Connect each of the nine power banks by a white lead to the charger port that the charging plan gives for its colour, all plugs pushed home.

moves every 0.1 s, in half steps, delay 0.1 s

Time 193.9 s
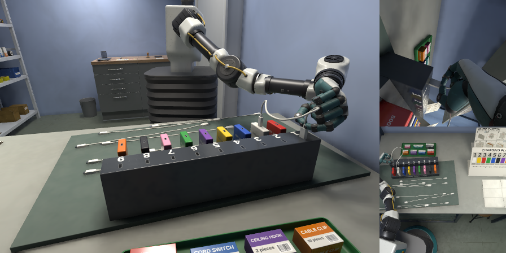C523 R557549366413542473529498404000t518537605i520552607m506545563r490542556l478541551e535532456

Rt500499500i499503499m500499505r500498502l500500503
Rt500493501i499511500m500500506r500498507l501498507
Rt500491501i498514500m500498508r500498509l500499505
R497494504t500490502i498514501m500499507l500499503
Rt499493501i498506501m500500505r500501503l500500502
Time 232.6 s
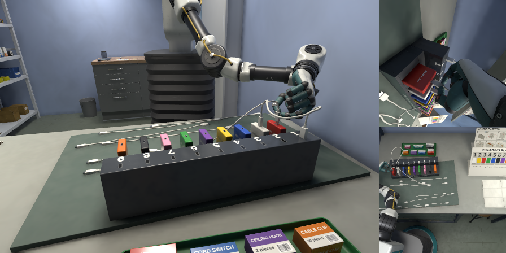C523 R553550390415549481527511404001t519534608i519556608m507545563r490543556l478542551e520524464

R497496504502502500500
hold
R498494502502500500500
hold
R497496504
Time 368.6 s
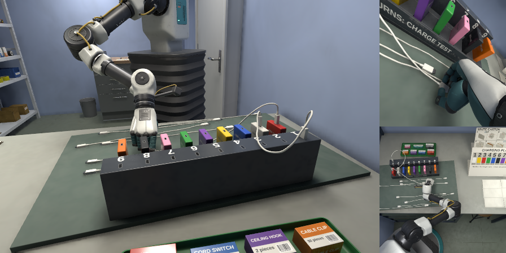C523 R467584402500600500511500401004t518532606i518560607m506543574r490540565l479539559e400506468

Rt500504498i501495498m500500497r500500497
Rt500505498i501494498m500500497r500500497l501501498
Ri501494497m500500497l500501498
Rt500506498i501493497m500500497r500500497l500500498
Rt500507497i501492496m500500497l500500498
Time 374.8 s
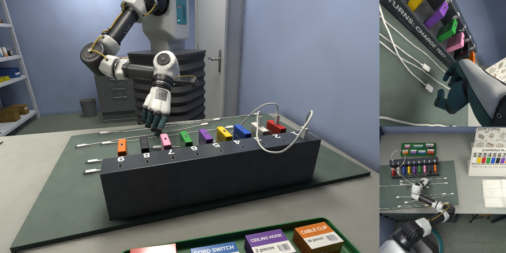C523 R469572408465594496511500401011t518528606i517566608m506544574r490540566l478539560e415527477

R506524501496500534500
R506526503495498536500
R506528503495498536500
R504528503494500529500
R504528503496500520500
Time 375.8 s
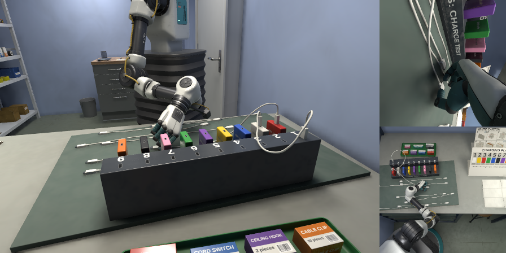C523 R469583408435575491513500401011t518528606i517566608m506544574r490540566l478539560e437542489

hold
R500498502
hold
hold
hold
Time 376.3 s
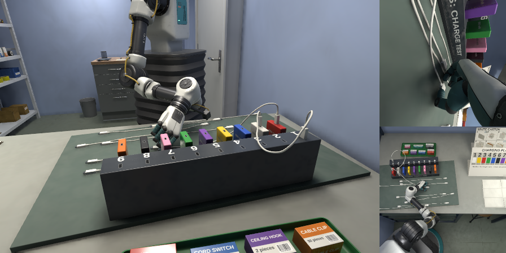C523 R469584408435576491513500401011t517528606i517566608m506544574r490540566l478539560e437542489

hold
R499498504t500500501
hold
R500498502
hold
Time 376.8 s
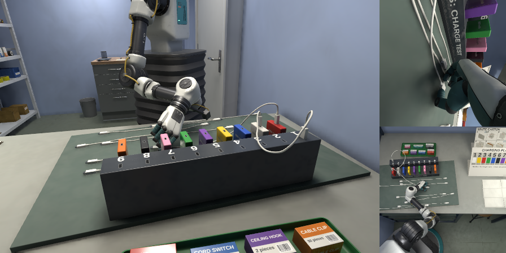C523 R469584408435576491513500401011t517529606i517566608m506544574r490540566l478539560e437542489

hold
R500496502t500502499i500497499
R500492502t500506498i501493497m500500498r500500498l501501498
Rt501511495i502490495m500500497r500500497
Rt500499501i500501501m500500501r500500501l501500500
Rm500500502r500500502l500500501
Rt500496502i499504503
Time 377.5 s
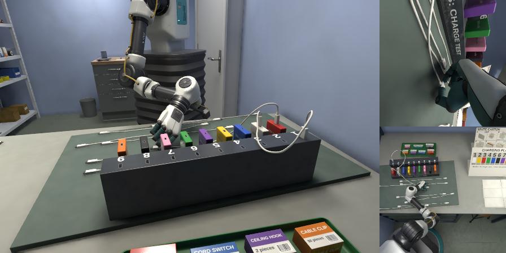C523 R469583408435575491513500401005t517533605i518561606m506544573r490540565l479539559e437541489

Ri499502501
Rt500499500
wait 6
R502498500
R502500500
hold
hold
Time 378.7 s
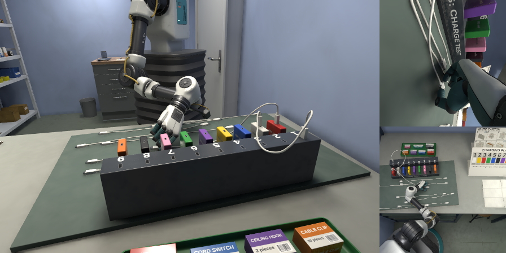C523 R469583408435575491513500401010t517530606i517565608m506544574r490540566l479539559e437541489

hold
hold
Rt500505500i501494500
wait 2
Rt500498500i500499499
R500498502t501502498i501496497m500500499r500500499
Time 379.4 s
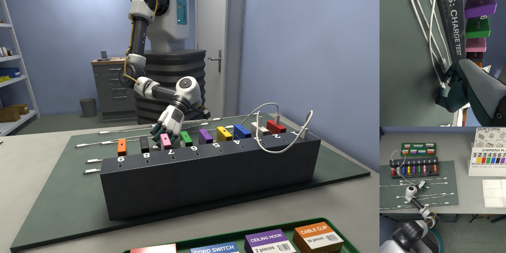C523 R469583408435576491513500401005t517532607i518561609m506544574r490540566l479539559e437541489

Rt501505497i501493496m500500497r500500497l500500497
Rt501508496i502492496l501500497
Rm500500497r500500497
Rt500506497i501493497m500500497r500500497l501501498
Rt500504498i500495498m500500497l500500498
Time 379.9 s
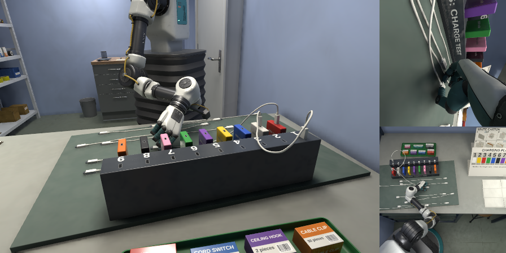C523 R469583408435576491513500401004t518533606i519560608m507544570r490540562l479540556e437541489

Rt500503499m500500497r500500497l500500498
Rm500500497r500500497l500500498
Ri501495498m500500497r500501498
Rl500501499
Rt500502499i500496499
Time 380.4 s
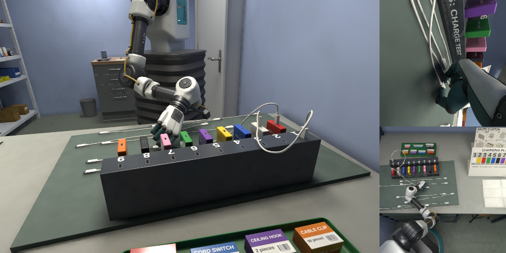C523 R469583408435576491513500401004t518533606i518560608m507544566r490541559l479540553e437541489

R502496502t500500499i500499499m500500503r500500502l500500502
Rt500498500i500503499m500500506r500499504l501498503
Rt500497500i500504499m500500506l500499505
Ri500504500m500500506l500499504
Ri499503500r500500502
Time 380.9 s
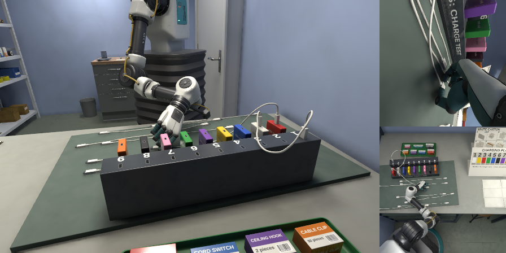C523 R469583409435576491513500401008t518530606i518563607m507544572r490540563l479539558e437541489

Ri500501500r500500502l500500502
hold
Rr500500502
R502496500
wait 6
R502498502
hold
hold
hold
R500500502
hold
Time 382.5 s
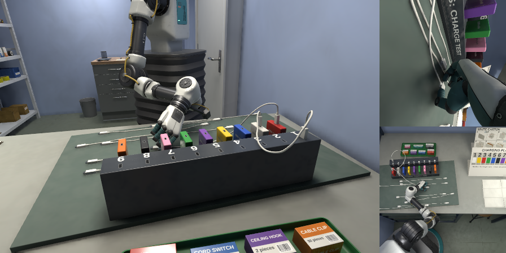C523 R469583408435576491513500401009t518530606i518564607m507544574r490540566l478539560e437542489

hold
R502496500
hold
hold
Rt500505500i500495500
hold
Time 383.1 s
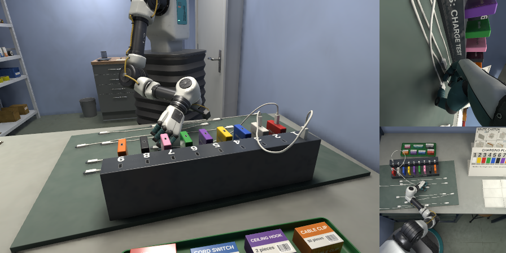C523 R469583408435576491513500401008t518530606i518564607m507544574r490540566l478539560e437542489

hold
Rt500498500i500499500
Rt500501498i500497498m500500499r500501499l501500499
Rt500505497i501494497m500500497r500500497l501500497
Rt501508496i502492496
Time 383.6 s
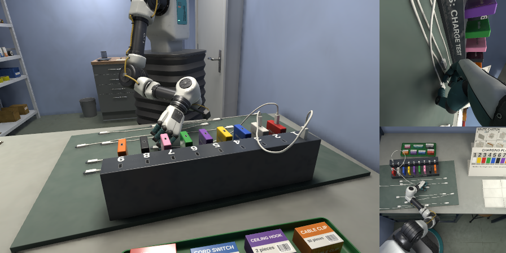C523 R469583408435576491513500401004t517532606i518560607m507544573r490540565l479539559e437542489

Ri501493497m500500497r500500497
Rm500500497r500500497l501500497
Ri501493497m500500497
Rt501508497m500500497r500500497
Rm500500497r499500497l500500498
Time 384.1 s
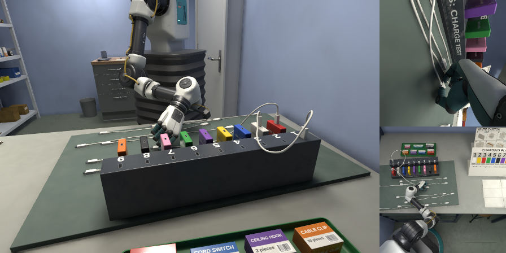C523 R469583408435575491513500401004t518533606i518560607m507544568r491540560l480539555e437542489

hold
Ri501492497m500500497r499501498l500500498
hold
hold
R500494502m500501498r500501499l500501499
R500490502
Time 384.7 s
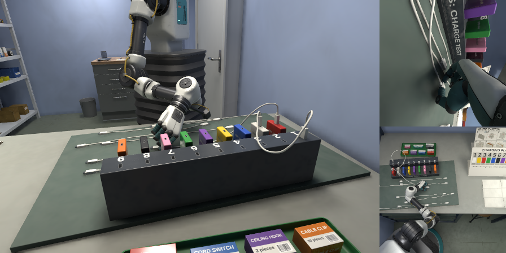C523 R469583408435576491513500401004t518533606i518560608m507544564r490540558l479539552e437541489

R502484502
R502480502r500501499l500501499
hold
hold
Rr500502499l500501500
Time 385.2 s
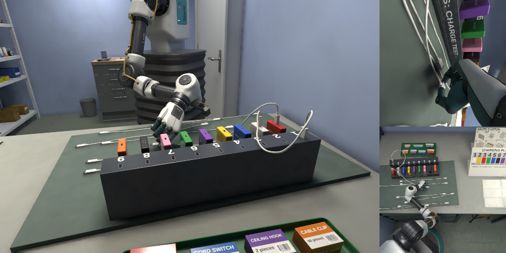C523 R469581409435576491513500401004t518533607i518559608m507545563r490543556l478542551e436541489

R502496500
hold
Rt501514492i503487492m500500501r500500501
Rt502522487i504481487l501499501
Rt503524485i504479485l501500500
Ri502478484m500500499r499500500
Rt504524484
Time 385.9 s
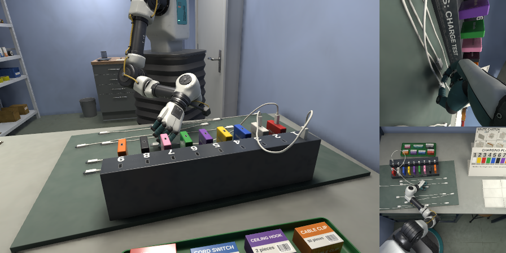C523 R469580408435576491513500401004t517533607i519560608m507545564r490543557l479542551e437541489

Rr500500499
hold
hold
hold
hold
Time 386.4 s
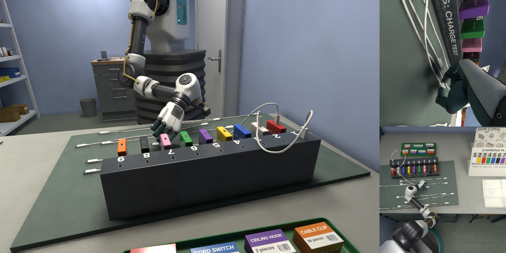C523 R469580408435576491513500401004t518533607i518559608m507545563r490543556l478542551e437541489

hold
hold
hold
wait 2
R502476500500500498500
R505456495501500496500
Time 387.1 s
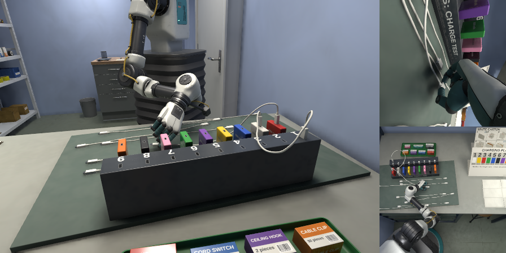C523 R469579408435576491513500401004t518533607i518559608m507545563r490543556l478542551e436541488

R518446479499498482500
R531450465498496467500
R545448457498496457500
R554448459499496453500
R564442465501494451500t504525482i505478485
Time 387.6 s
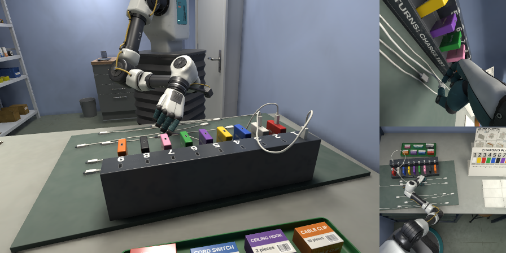C523 R478568400459590489515495401004t518533608i518559608m507545563r490543556l478542551e430534477

R568436474505492450500
R570432487509492451500
R572430497511492451500
R573428512515492454500
R574426520518490457500
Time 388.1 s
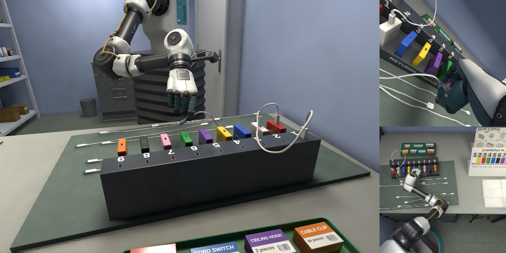C523 R497552397500600495519495402004t518533608i518559608m507545563r490543556l478542551e423520463

R574432518522490459500
R570442505525490462500
R559460466525490464500
R549476426523488466500
R541486402517490463500
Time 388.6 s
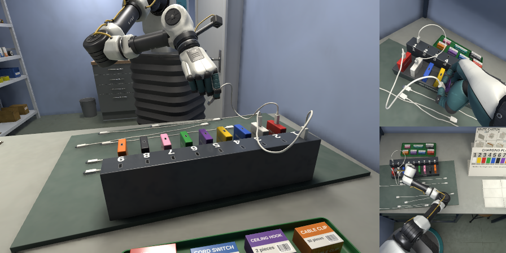C523 R514540393531594516528507404004t518533608i518559608m507545563r490543556l478542551e425509453

R539488399511492461500
R539486401506496458500
R540486406502498456500
R536498417498500457500
R531512431497502463500
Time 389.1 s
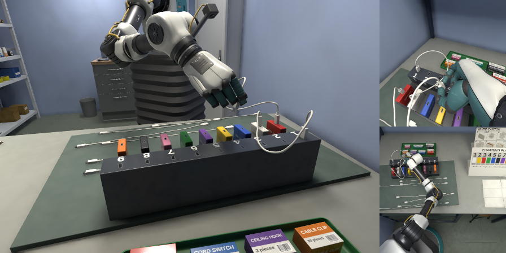C523 R525536369561575524535502406004t518533608i518559608m507545563r490543556l478542551e443510449

R520530457499502475500
R510540481
R503540496
R500526500
R500512502
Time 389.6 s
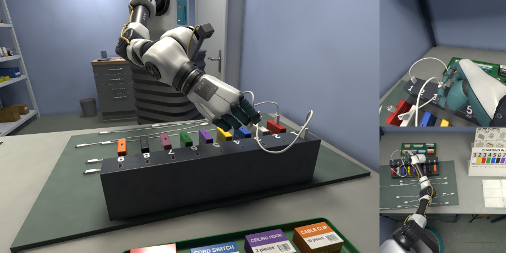C523 R528544362569568523534497406004t518533608i518559608m507545563r490543556l478542551e452510448

R499502504
hold
hold
R499496504
R501496504
R512498500499498496500
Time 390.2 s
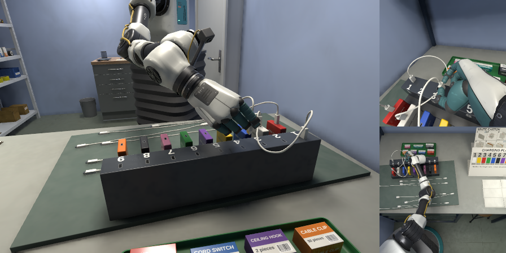C523 R528545362569568523534497406004t518533608i518559608m507545563r490543556l478542551e453510448

R523502498499498494500t503525481
R533506496500498490500
R535510496502498490500
R527510499
R513510505
